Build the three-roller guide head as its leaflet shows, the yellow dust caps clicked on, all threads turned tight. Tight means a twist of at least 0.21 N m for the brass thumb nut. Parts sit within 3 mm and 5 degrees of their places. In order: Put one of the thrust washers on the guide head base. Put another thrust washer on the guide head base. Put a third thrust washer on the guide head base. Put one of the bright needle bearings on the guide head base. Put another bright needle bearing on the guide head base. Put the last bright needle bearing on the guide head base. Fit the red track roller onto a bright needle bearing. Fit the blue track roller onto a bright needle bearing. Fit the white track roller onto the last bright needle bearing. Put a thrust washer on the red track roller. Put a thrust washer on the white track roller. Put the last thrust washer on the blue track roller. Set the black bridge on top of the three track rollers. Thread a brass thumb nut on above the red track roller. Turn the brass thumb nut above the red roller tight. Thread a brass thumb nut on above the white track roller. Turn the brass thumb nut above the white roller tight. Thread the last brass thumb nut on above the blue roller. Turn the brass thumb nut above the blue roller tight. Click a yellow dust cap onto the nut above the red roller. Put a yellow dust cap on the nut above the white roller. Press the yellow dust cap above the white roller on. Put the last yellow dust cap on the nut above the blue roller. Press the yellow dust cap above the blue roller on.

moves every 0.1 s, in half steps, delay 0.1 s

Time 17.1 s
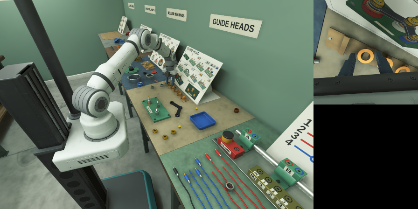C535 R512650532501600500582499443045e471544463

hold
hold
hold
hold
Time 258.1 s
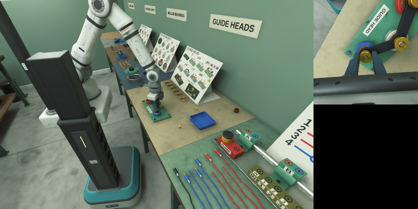C535 R488641438500600500539500592027e439503447

hold
R500500500500546500500
R500500500500592500500
R500500500500610500500
R500500500500612500500
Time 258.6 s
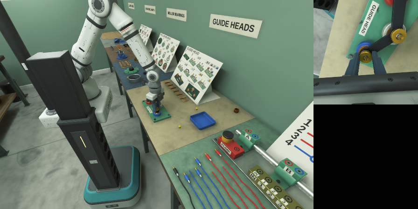C535 R488641438500600500574500567027e439503447

R500500500500612500500
R500500500500612500500
R500500500500614500500
R500500500500614500500
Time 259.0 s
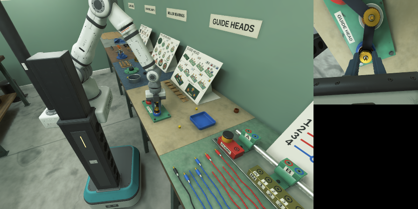C535 R488641438500600500600500491027e439503447

R500500500500612500500
R500500500500612500500
R500500500500614500500
R500500500498614501500
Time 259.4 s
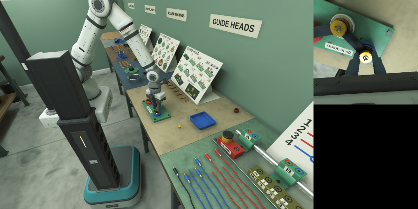C535 R488641438500600500560500420027e439503447

R500500500498612501500
R500500500499612498500
R500500500499612498500
R500500500500614500500
